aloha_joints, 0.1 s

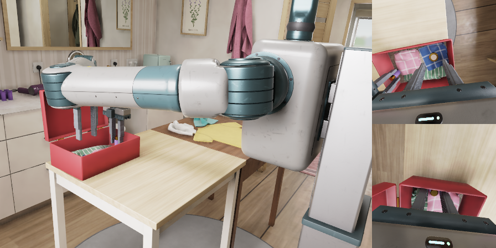R joints 78 -1 -83 30 -103 83 119, 796 -60 46, -1 0 -100, -100 -3 1, 36. L joints 83 21 -82 70 82 -92 47, 734 140 145, 0 0 -100, 1 100 0, 54. Torso joints 720. Base. Camera -161 769 534, 55 -78 -30, -80 -59 7
[1.451, 0.370, -1.438, 1.215, 1.427, -1.614, 0.823, 0.42, 1.359, -0.009, -1.442, 0.523, -1.790, 1.454, 2.068, 0.28, 0.720, 0.000, 0.000, 0.000]

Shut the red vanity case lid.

[1.451, 0.370, -1.438, 1.215, 1.427, -1.614, 0.823, 0.42, 1.362, -0.004, -1.442, 0.536, -1.790, 1.459, 2.076, 0.28, 0.720, 0.000, 0.000, 0.000]
